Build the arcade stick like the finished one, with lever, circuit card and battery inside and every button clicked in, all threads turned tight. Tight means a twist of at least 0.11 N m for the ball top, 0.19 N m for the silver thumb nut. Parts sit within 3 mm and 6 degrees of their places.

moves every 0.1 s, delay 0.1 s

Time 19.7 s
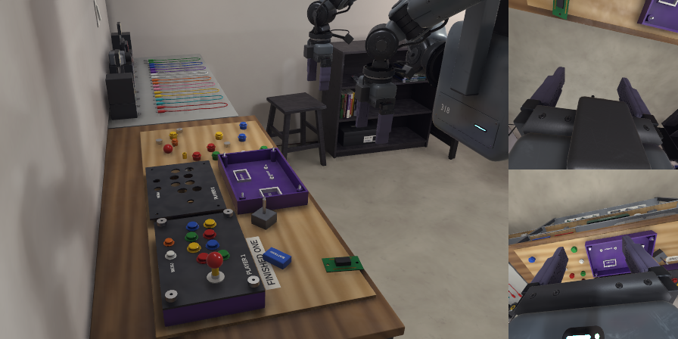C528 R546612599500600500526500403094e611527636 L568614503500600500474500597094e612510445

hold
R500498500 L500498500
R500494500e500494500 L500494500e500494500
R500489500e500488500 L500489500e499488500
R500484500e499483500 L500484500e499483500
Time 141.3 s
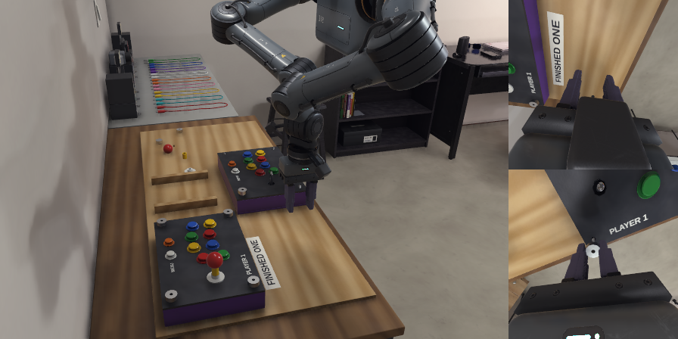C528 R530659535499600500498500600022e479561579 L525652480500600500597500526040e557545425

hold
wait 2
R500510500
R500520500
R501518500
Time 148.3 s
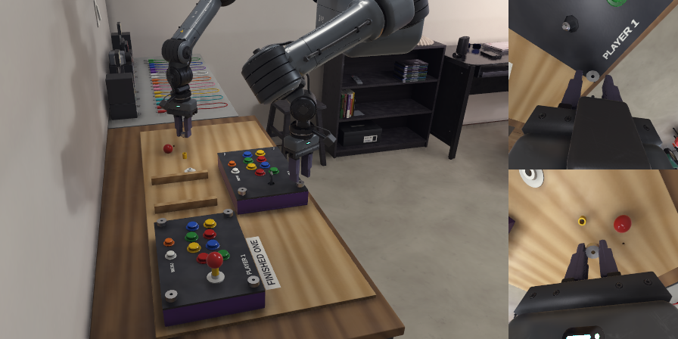C528 R441663614500600500400500506022e469546664 L530662535500600500575500567037e506568470

R543489465500452500500
R543489465500452499500
R544490465500453499500
R542492467500456499500
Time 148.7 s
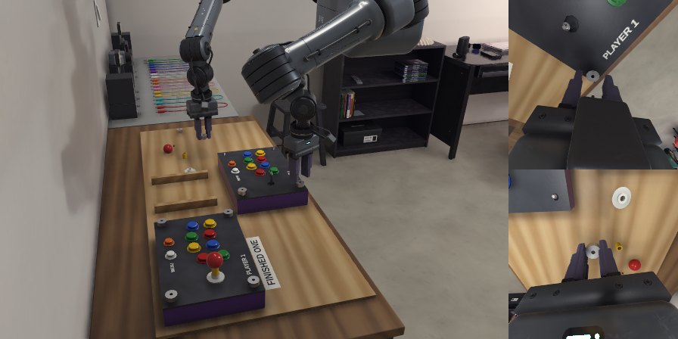C528 R458659600499600500417500444022e465543656 L530661535500600500575500567037e506568470

R534499474500463499500
R523505482500472500500
R512505491500485500500
hold
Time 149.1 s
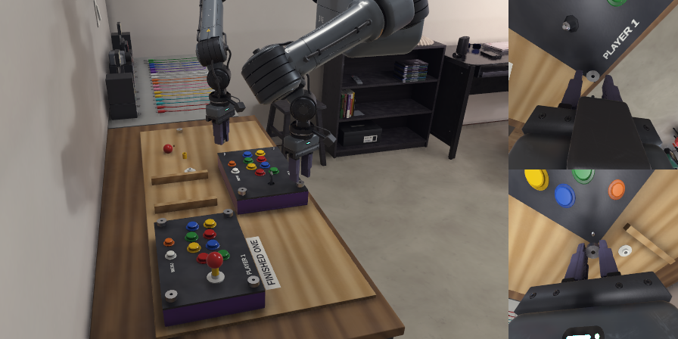C528 R471659590500600500456500410022e463544647 L530662535500600500575500567037e506568470

hold
R500500500500500500500
hold
hold
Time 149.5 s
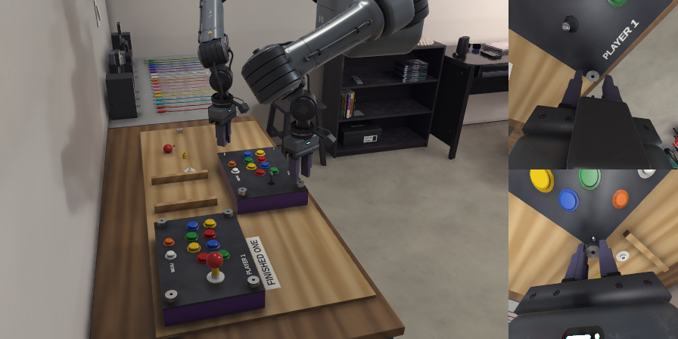C528 R471659590500600500456500410022e463544647 L530662535500600500575500567037e506568470

hold
R500508500
R500515499e499507495
R500515499e499506494
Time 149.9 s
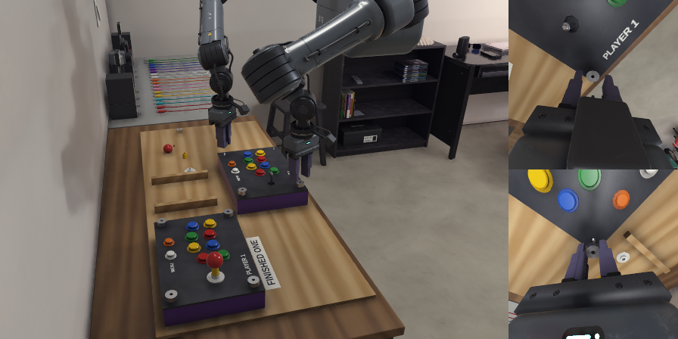C528 R471663590500600500456500410022e462546646 L530662535500600500575500567037e506568470

R500512499
R500510500
R500507500
hold
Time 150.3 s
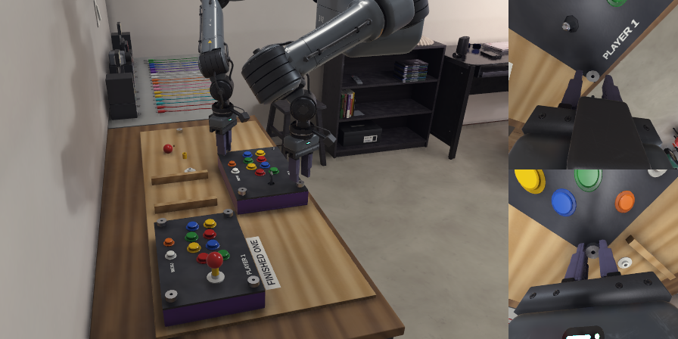C528 R471667589500600500456500410023e462548645 L530662535500600500575500567037e506567470

hold
hold
R500500500 L500506499500502500500
R500501500 L501511499500503500500
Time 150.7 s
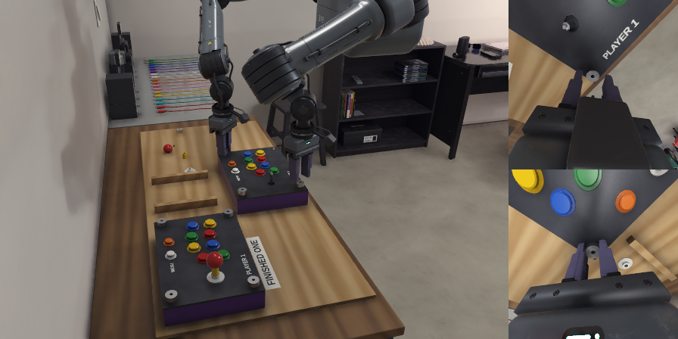C528 R471667589500600500456500410022e462548645 L530663535500600500575500566037e507568470

L501513499500503500500
R500502500 L500512499500503500479
L500507499
hold
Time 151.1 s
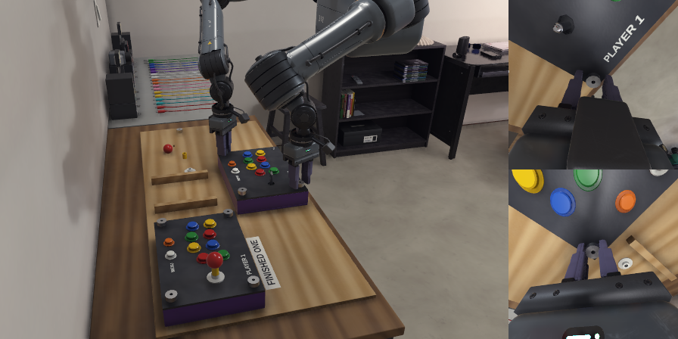C528 R471667589500600500456500410022e462548645 L530667535500600499578500563032e508571469

hold
L500500500
hold
R500502500500504500500 L500500500500503500500
R500502500500524500500 L500500500500522500490
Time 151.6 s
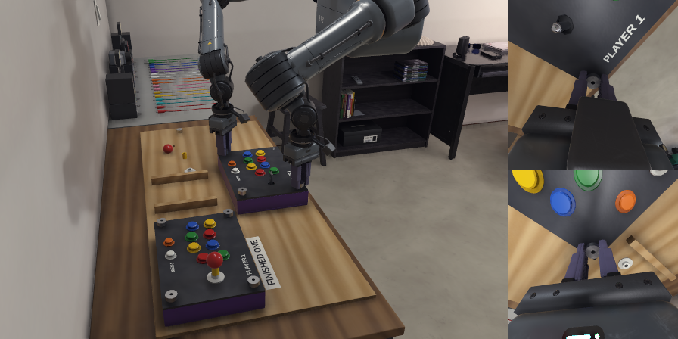C528 R471667589500600500455500410022e462549645 L530667535500600499578500562023e508571470

R500502500499545500500 L500500500500542500500e492490506
R500502500499555500500 L500500500500550500500
R500502500500556500500 L500500500500552500500e490487509
R500502500500557500500 L500500500500552500500
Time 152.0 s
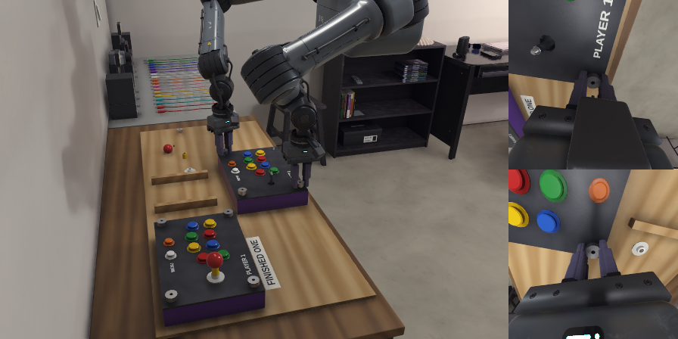C528 R471667590500600500410500457022e465554649 L530667535500600500600500505023e504566473

R500502500500557500500 L500500500500552500500
R500502500500557500500 L500500500500552500500e498497502
R500502500500557500500 L500500500500552500500e500500500
R500502500500556500500 L500500500500552500500e502503498
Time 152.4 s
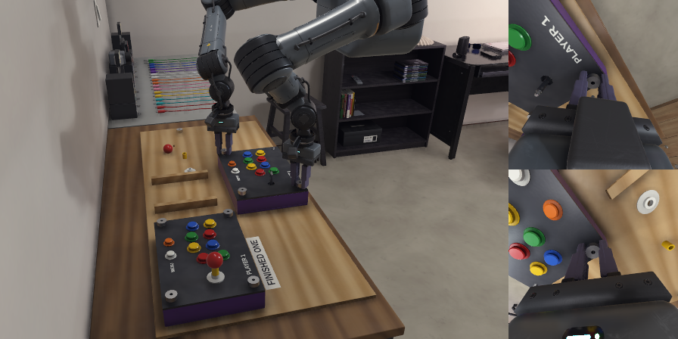C528 R471667590500600500413500550022e467560653 L530667535500600500566500425022e503563474

R500502500500556500500 L500500500500552500500
R500502500500557500500e505510504 L500500500500552500500e501502499
R500502500500557500500 L500500500500552500500
R500502500500557500500 L500500500500552500500e500500500
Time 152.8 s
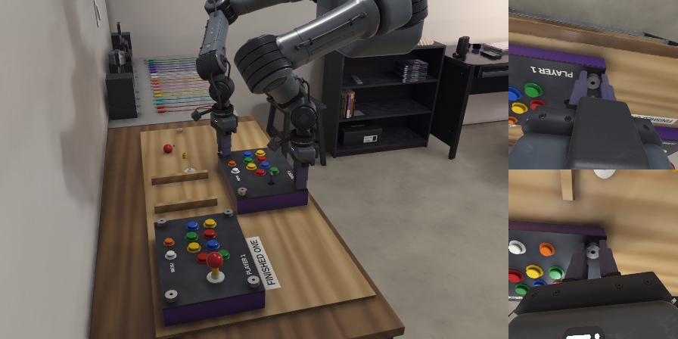C528 R471667590500600500470500595022e469564655 L530667535500600500503500400022e503564474

R500502500500557500500 L500500500500553500500e501501500
R500502500500557500500 L500500500500552500500e499498501
R500502500500557500500 L500500500500552501500e501501500
R500502500500557500500 L500500500500552501500
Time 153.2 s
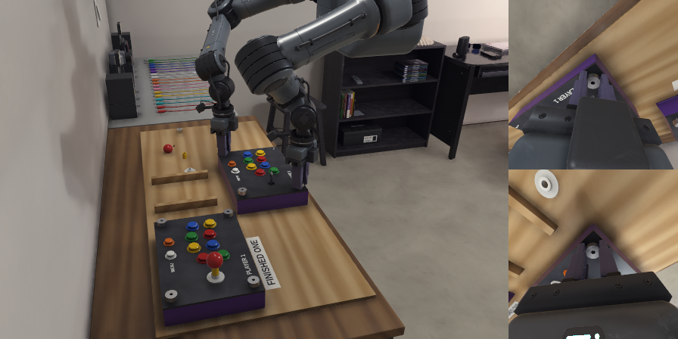C528 R471667589500600500562500579022e472569657 L530667535500600500423500436022e503564474

R500502500500557500500 L500500500500552500500e501501499
R500502500500557500500 L500500500500552500500
R500502500500557500500 L500501500500552500500e500501500
R500502500500557500500e504508501 L500501500500552500500e501502500
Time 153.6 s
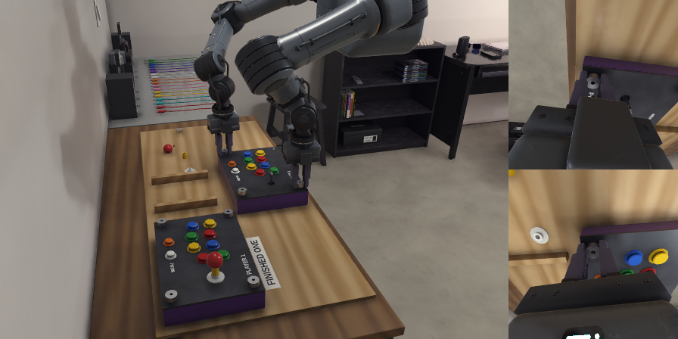C528 R471667589500600500599500515022e474573658 L530667535500600500400500500022e503563474

R500502500500557500500e500500499 L500501500500552500500e502503498
R500502500500557500500e500499500 L500501500500552500500e501502499
R500502500500556500500 L500501500500552500500
R500502500500556500500 L500501500500552500500
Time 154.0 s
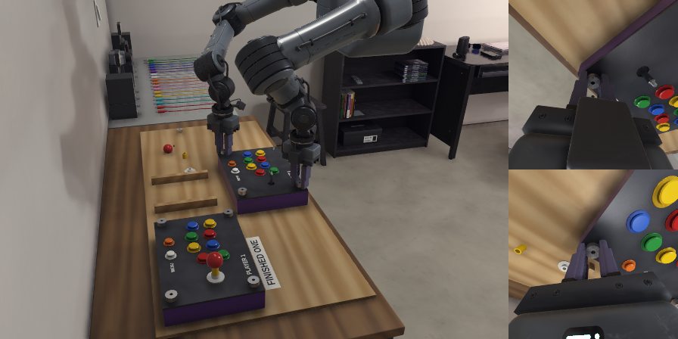C528 R471667589500600500576500435022e475574658 L530667535500600500430500571022e502563475

R500502500500553500510 L500501500500549501510
R500502500500534500500 L500501500500530501500
L500501500500510500500
hold
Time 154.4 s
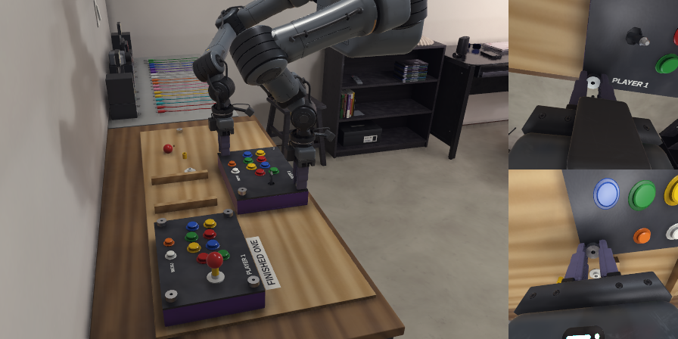C528 R471668590500600500525500403032e477577659 L530668535500600500479500598030e500560478

R500500500500497500500 L500500500500496500500
R500500500500477500500e496493499 L500499500500477500500
R500500500500455500500 L500500500500456500500
R500500500500446500500 L500500500500446500500
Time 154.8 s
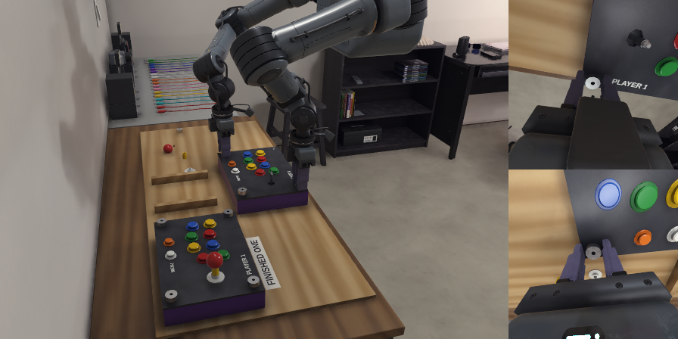C528 R471668590500600500557500418032e476575658 L530668535500600500447500585032e502562475

R501500500500445500500 L500500500500444500500
R500500500500445500500e493490497 L500500500500445500500
R500499500500445500500 L500501500500445500500
R500499500500445500500 L500500500500445500500
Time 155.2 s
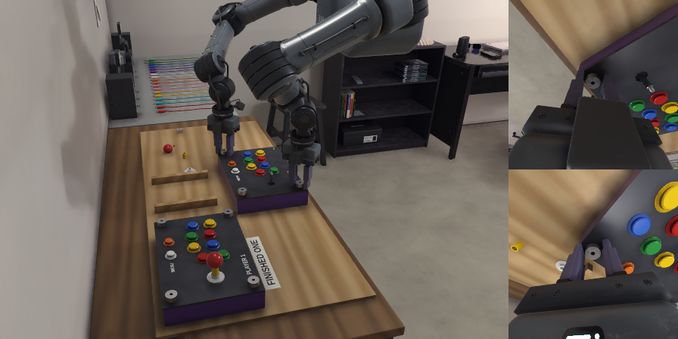C528 R471668590500600500597500477032e473571657 L530668535500600500404500527032e506569471

R500500500500445500500 L500500500500445500500
R500500499500445500500e494489496 L500500500500445500500
R500500500500445500500 L500500500500445500500
R499500500500445500500 L500500500500445500500
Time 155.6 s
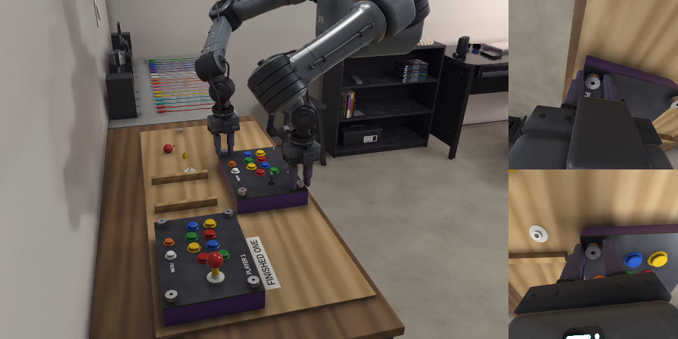C528 R471668589500600500582500558032e471567656 L530667535500600500416500446032e511574467

R500500501500445500500 L500501500500445500500e505507498
R500500500500445500500 L500500500500445500500e498499502
R500499500500445500500 L500500500500445500500
R500499499500445500500e493487493 L500500500500445500500e499499502
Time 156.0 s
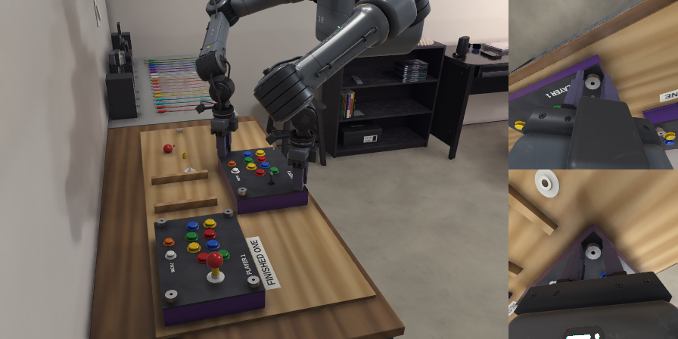C528 R471668590500600500511500599032e469563654 L530668535500600500485500401032e513576466

R501500500500445500500 L501500500500445500500e497497502
R499500500500445500500 L499499500500445500500e498498502
R500500501500445500500 L500500500500444500500e499499501
R500499500500445500500 L500500500500445500500
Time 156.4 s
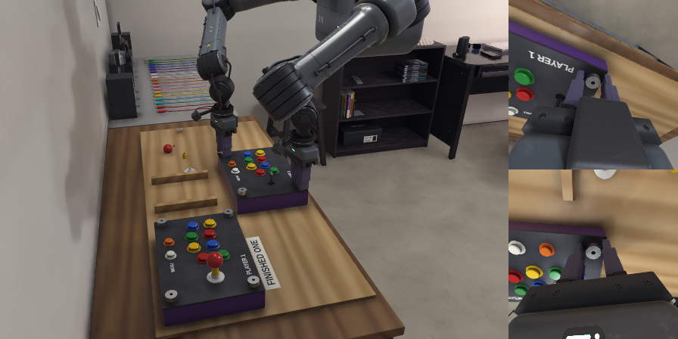C528 R471668589500600500433500574032e466557651 L530668535500600500564500423032e512575467

R500499500500445500500 L500500501500445500500e499499501
R501500500500445500500 L501501500500444500500e498499501
R499500500500444500500 L499500500500445500500e501501499
R500500499500444500500e497492493 L500500500500445499500e498498500
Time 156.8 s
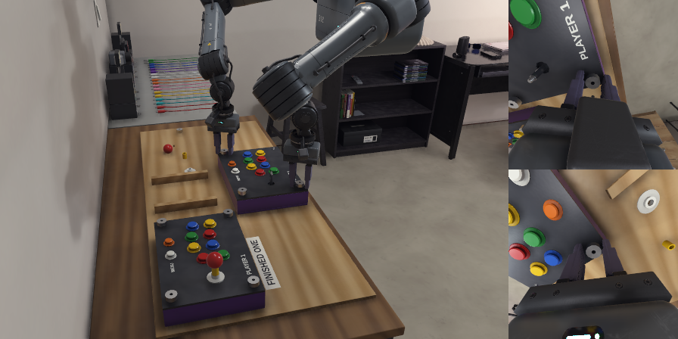C528 R471668590500600500400500499032e464552647 L530668535500600500600500497032e512576467

R500500500500445500500e499497499 L500500500500445500500
R500500500500445500500 L500500500500445500500e500500500
R501500500500449499483 L501500500501448500483e499497500
R499499499500469500500 L499500500500468500500
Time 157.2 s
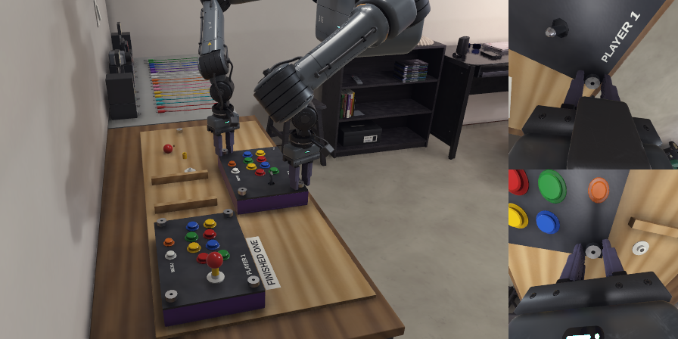C528 R471667589500600500441500419032e463549645 L530668535500600500562500578032e512575467

R500500501500489500500 L500500500
R501500501 L501500501500499500500
hold
L500500500
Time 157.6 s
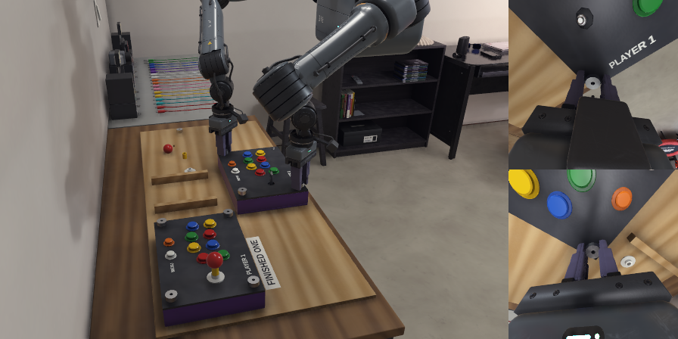C528 R471667589500600500449500414022e462548645 L530668535500600500555500584023e512575467

R500500500500501500492
hold
L500500500500500500492
hold
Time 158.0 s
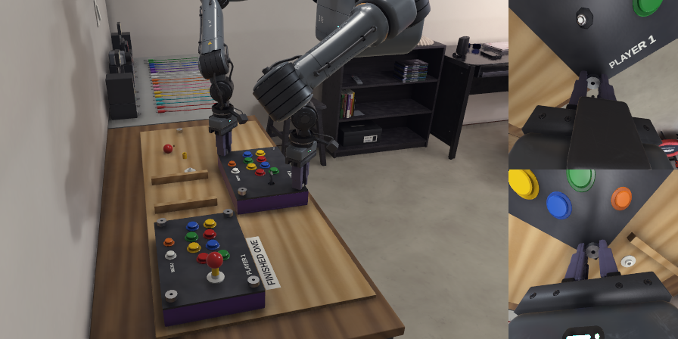C528 R471667589500600500449500414022e462548645 L530668535500600500555500584022e512575467

hold
R500500500500523500500 L500500500500523500500
R500500500500547500500 L500500500500547500500
R500500500500555500500 L500500500500555500500e489487507
R500500500500555500500 L500500500500555500500
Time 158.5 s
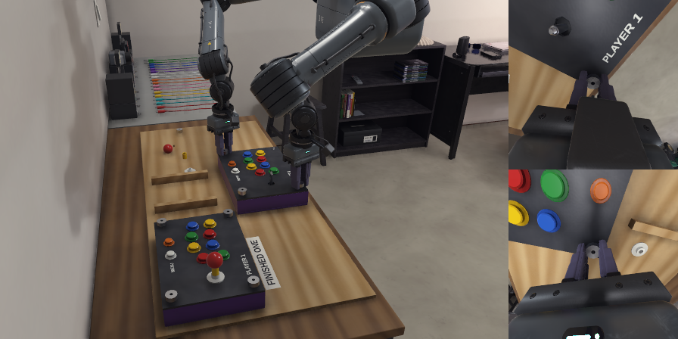C528 R471667589500600500411500455022e464552648 L530668535500600500591500541022e509572469

R500500500500555500500 L500500500500555500500
R500500500500555500500 L500500500500555500500e489486509
R500500500500555500500 L500500500500555500500
R500500500500555500500e504509505 L500500500500555500500
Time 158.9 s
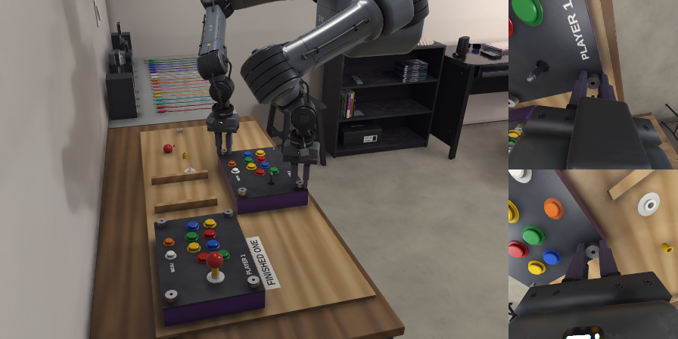C528 R471667589500600500407500537022e466558652 L530668535500600500592500460022e505566472

R500500500500555500500 L500500500500555501500e494492507
R500500500500555500500 L500500500500555501500e498498502
R500500500500555500500 L500500500500556501500
R500500500500555500500 L500500500500556500500e501501500
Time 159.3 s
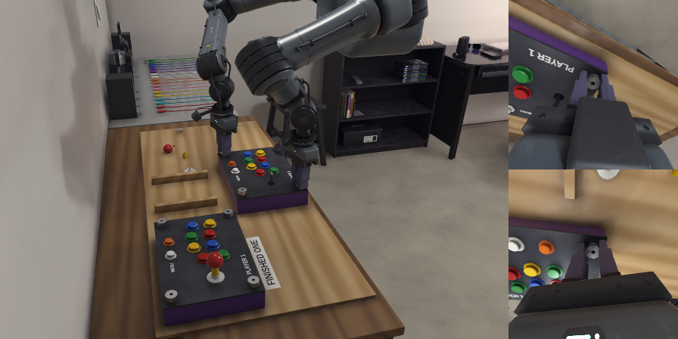C528 R471667590500600500465500594022e468563654 L530668535500600500530500405022e502563475

R500500500500556500500 L500500500500555500500
R500500500500556500500 L500500500500555500500e502502498
R500500500500555500500 L500500500500555500500e501501499
R500501500500555500500 L500500500500555500500e502503498
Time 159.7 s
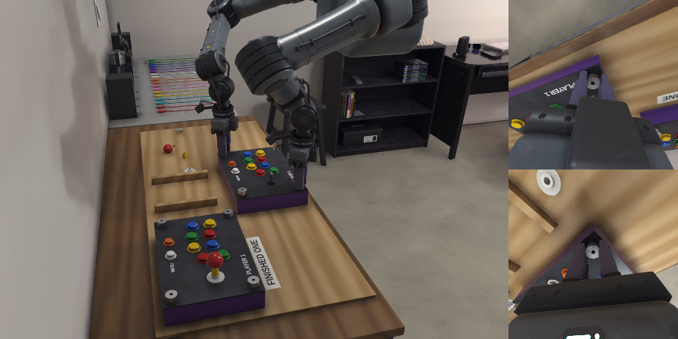C528 R471667590500600500556500583022e471567656 L530668535500600500440500420022e503564474

R500501500500555500500 L500500500500556501500
R500501500500555500500 L500500500500556501500e500500500
R500501500500555500500 L500500500500555500500e500499501
R500501500500555500500 L500500500500555500500e502502499
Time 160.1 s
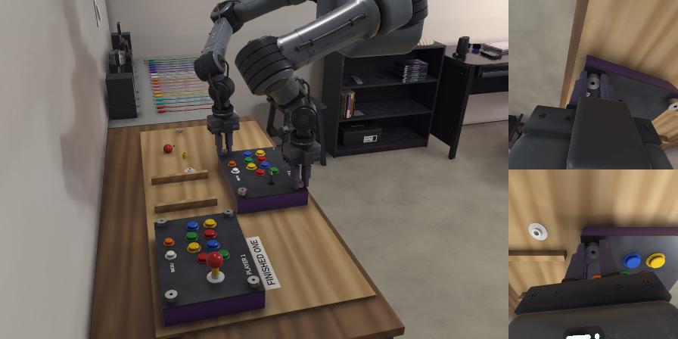C528 R471668590500600500597500523022e473571658 L530668535500600500402500481022e503564474

R500501500500555500500 L500500500500555500500e500500501
R500501500500555500500e502504501 L500500500500555500500e500500501
R500501500500556500500e499498499 L500500500500556500500e499500502
R500501500500555500500 L500500500500555501500
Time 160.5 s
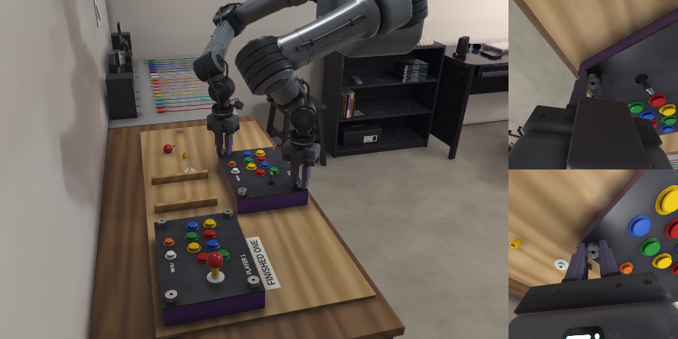C528 R471668590500600500582500442022e474573658 L530668535500600500421500561022e503564474

R500501500500555500500 L500500500500555501500
R500501500500552500510e504506501 L500500500500552500510
R500501500500532500500 L500500500500532500500
R500501500500511500500
